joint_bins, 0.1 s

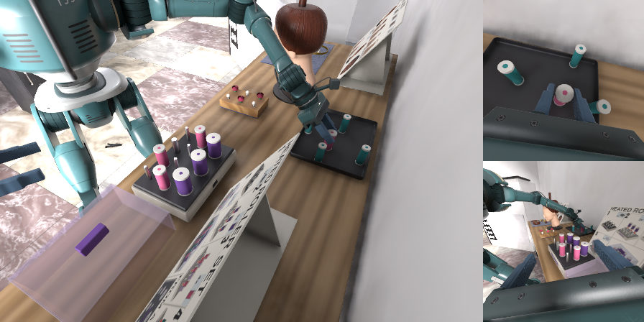R joints 23 27 -5 103 -67 85 -70, 424 -114 216, -6 99 -9, 98 8 21, 110. L joints 81 72 -104 79 -132 37 64, 569 572 56, 62 34 -71, 48 -88 0, 34. Torso joints 269. Base. Camera 897 31 550, -57 38 -73, 55 83 0

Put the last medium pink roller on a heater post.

128 128 128 128 128 128 128 255 128 128 128 128 128 128 128 51 128 128 128 128
